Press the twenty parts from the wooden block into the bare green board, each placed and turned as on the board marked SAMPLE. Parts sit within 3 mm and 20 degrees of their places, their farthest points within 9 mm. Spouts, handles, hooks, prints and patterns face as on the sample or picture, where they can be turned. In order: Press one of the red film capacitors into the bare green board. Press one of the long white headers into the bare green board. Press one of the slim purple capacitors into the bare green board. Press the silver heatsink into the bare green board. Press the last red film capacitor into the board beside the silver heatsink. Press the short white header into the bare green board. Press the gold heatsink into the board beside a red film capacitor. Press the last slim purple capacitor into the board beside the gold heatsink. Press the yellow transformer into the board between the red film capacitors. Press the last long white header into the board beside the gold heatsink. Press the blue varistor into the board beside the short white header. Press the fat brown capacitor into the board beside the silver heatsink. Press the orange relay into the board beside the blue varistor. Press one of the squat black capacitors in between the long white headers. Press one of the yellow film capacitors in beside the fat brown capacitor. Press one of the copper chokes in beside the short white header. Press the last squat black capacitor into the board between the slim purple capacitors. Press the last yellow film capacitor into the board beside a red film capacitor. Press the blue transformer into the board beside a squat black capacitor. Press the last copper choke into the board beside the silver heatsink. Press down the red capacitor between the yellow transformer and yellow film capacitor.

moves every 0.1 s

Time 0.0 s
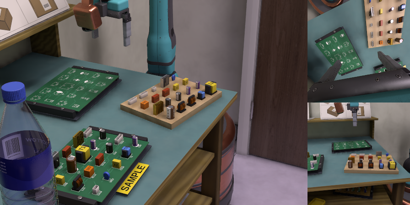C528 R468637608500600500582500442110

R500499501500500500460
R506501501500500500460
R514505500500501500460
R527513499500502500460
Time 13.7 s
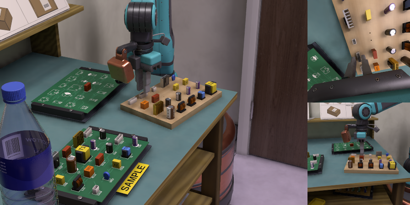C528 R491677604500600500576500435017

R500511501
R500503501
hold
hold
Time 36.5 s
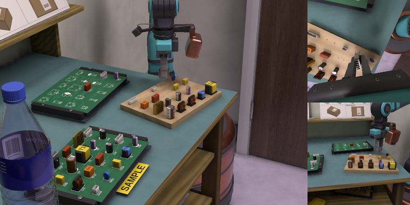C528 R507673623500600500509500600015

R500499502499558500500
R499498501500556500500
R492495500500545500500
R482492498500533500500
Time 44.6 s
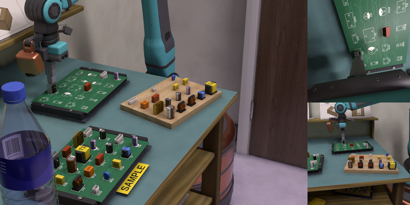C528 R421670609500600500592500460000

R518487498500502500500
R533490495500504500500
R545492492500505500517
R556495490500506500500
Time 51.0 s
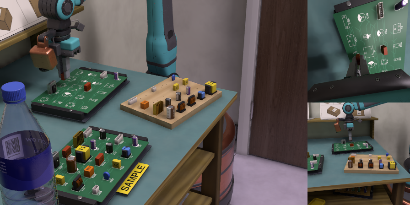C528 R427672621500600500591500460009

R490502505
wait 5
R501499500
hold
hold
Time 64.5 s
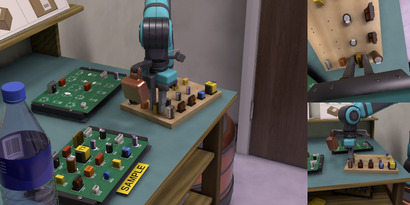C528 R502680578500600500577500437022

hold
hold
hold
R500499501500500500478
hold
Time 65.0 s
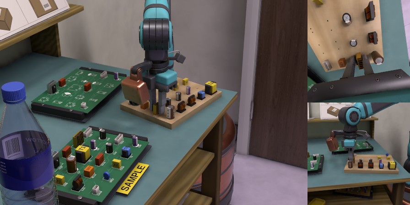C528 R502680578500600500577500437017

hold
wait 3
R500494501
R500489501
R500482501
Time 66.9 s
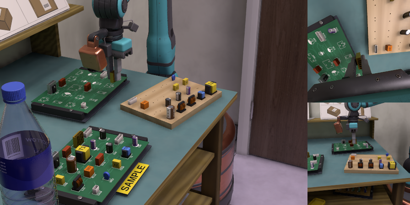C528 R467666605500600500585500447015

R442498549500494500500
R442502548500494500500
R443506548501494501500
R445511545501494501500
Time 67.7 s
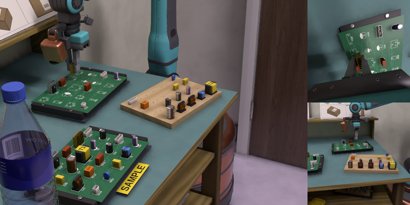C528 R433671632500600500591499459015

hold
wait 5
R501499500
hold
hold
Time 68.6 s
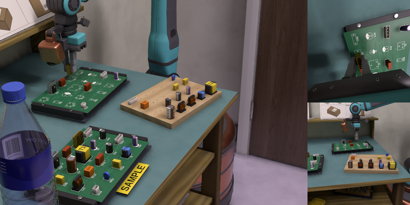C528 R431672633500600500592500461015

R501502500
R501506500
R501508500
R501509500
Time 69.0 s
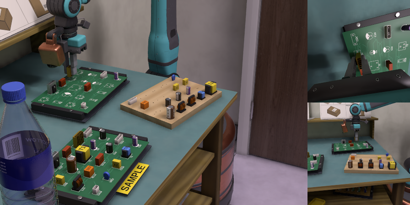C528 R431674633500600500592500461015

R501509501
R501510501
R501509501
R500508501
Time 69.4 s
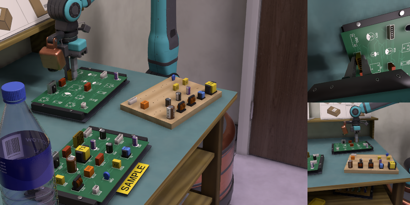C528 R432678633500600500592500461015

hold
R500505500
hold
hold
R501502500
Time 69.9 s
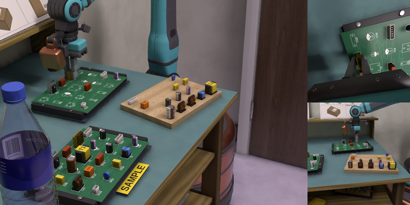C528 R432678633500600500592500461015

R501500500500500500510
R501500500500500500507
R501497501
R501487501
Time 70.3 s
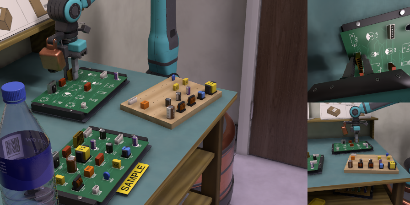C528 R432678633500600500592500461022

R500478501
R500473501
R499474502
R500482502
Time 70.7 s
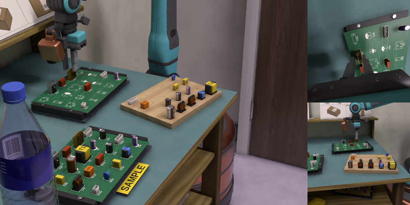C528 R431670633500600500592500461022

R500490501
hold
R500499500500500500478
hold
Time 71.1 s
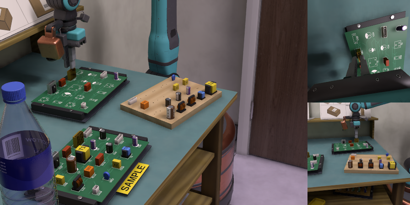C528 R431669633500600500592500461000

hold
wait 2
R501502501
R501504501
R501507501
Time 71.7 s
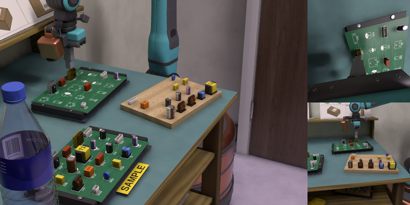C528 R431669633500600500592500461000

R500508501
R500506501
hold
hold
R500511501
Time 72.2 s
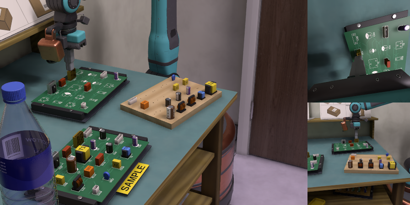C528 R431671633500600500592500461000

R501517501
R501518501
R500518501
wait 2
R500507501
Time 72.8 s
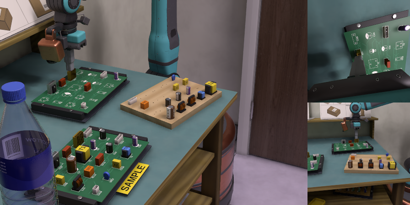C528 R431671633500600499592500461000

R500498501
R500493501
R502489500
R509487499500498500500
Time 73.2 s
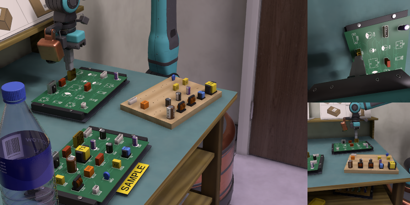C528 R431670633500600500592500461000

R519488496500495500500
R534490491500492500500
R547492487500491500519
R558494484499490500500
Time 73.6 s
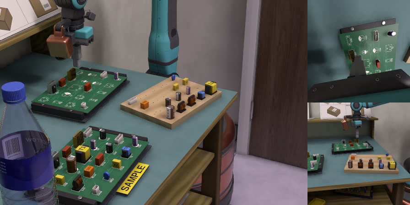C528 R440667631500600501595500467001

R564496482499489500500
R568498481499489500500
R569499480500489500500
R569500481500490499500
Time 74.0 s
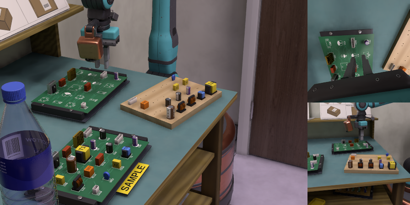C528 R461666625499600500598501479019

R569501481500490499500
R569502481500490499500
R569503480500489499500
R569504480500489499500
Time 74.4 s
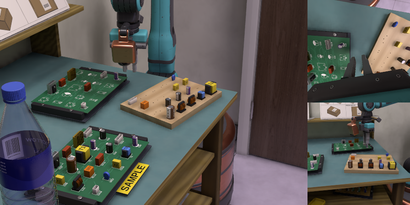C528 R483667619499600501600501491019

R569505481499489499500
R569506481499490499500
R569507481499490499500
R566509481500489499500
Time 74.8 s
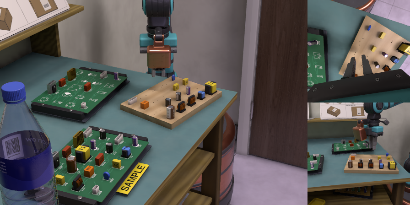C528 R506669613499600500600501503019

R561509483500489499500
R549509487500489499500
R537508490500490499500
R521505495
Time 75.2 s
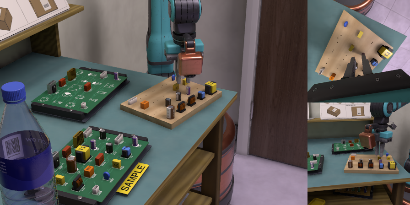C528 R523672608499600500599501515019

R510502498
R503500500
hold
hold
R500506501
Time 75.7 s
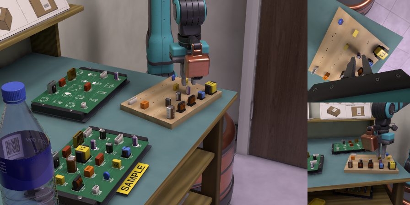C528 R526673608500600500598500518019

R500513501
R500517501
R500516501
R500510501
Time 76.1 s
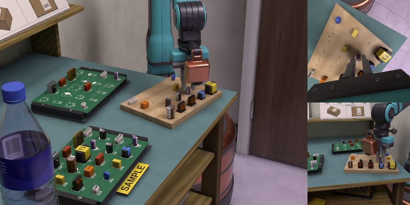C528 R526677608500600501598500518019

hold
R500501501
hold
R500499501500500500481
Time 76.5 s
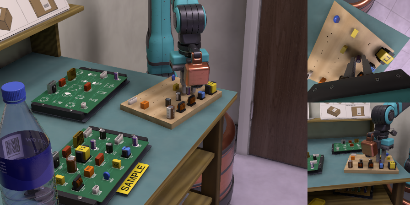C528 R526680607500600500598500518019

hold
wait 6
R499499502
hold
hold
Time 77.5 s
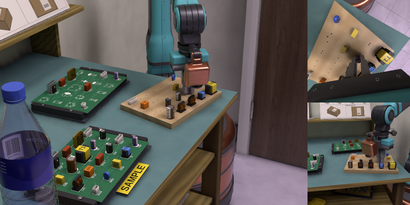C528 R526680608500600501598500518012

R499494502
R500489502
R500483502
R499479502499499500500
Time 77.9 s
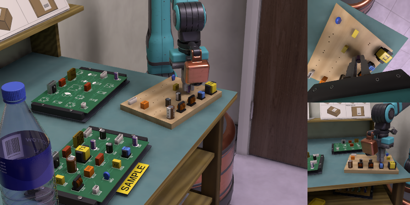C528 R526678608500600501598500518012

R495479502499494500500
R488480504500488500500
R479484507500482500500
R470487509500478500500
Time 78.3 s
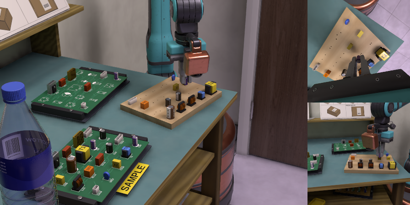C528 R524672608500600500597500525012

R463490512500476500500
R458492513500475500500
R456494513500474501500
R456495513500474501500
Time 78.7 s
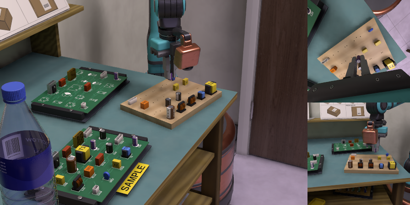C528 R512669611501600500586499550012

R455496513500474501500
R455496514500475500500
R455497514500475500500
R455498514500475500500
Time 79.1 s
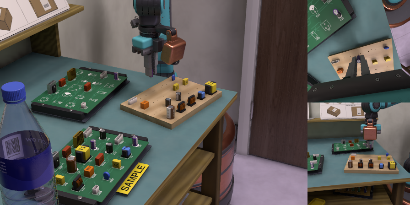C528 R496668615501600500566500576012

R455498514500474501500
R455499513500474501500
R456499513500474501500
R456500513500474501500
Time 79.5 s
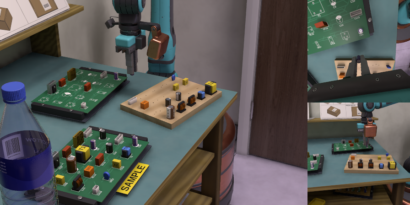C528 R481667619500600500541500591012

R456501514500474501500
R455502514500475501500
R455502514500475500500
R455503513500475500500
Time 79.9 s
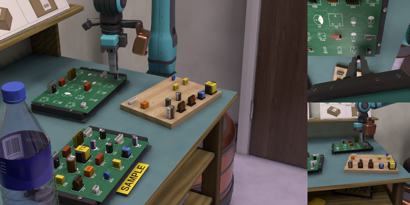C528 R466668623500600500513500599012

R456503513500474501500
R456504513500474501500
R458504513500474501500
R461505511500475501500
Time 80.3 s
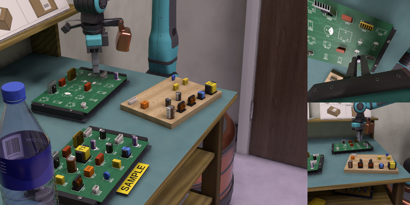C528 R451670627500600500483501599012

R468506509501475501500
R477505507501476501500
R487503505500482500500
R494501503500490500500
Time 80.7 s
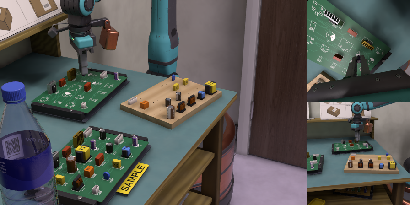C528 R442672629500600500457500591012

hold
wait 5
R501499500
hold
hold
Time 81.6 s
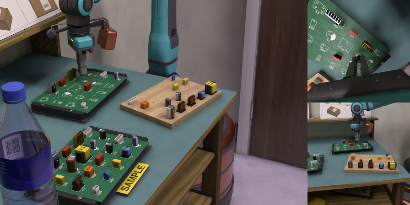C528 R442672629500600500455500589012

R502502501
R502506501
R502508501
R501509500
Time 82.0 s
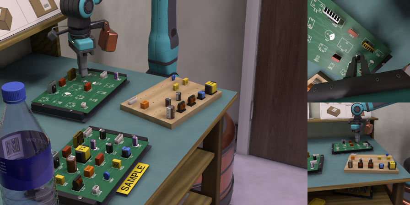C528 R442674629500600500455500589012

R501509500
R501509501
R501508501
R500507501
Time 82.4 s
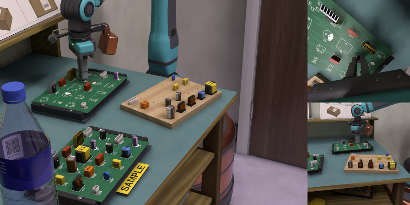C528 R442676629500600500455500589012

hold
hold
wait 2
R501500500
R501499500500500500510
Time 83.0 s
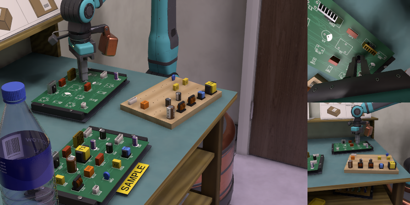C528 R442677629500600500455500589012

R501499500500500500507
hold
hold
R501498501
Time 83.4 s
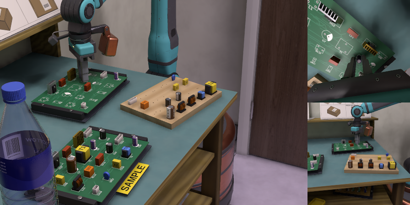C528 R442677629500600500455500589019

R500494501
R500489501
R500482501
R502478501
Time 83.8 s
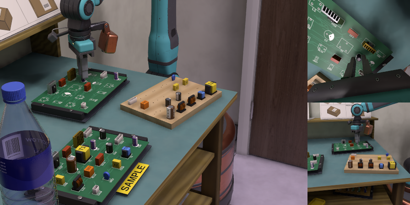C528 R442674629500600500455500589019

R510480499500498500500
R520485497500497500500
R536489493500495500500
R550491490499494500517
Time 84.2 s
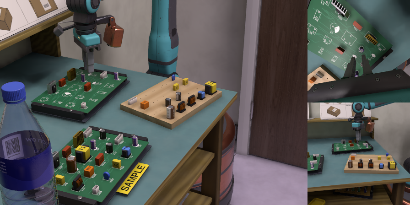C528 R447670628500600501452500588019

R562492488499493500500
R569493487500492500500
R572495486500492500500
R573495485500492499500
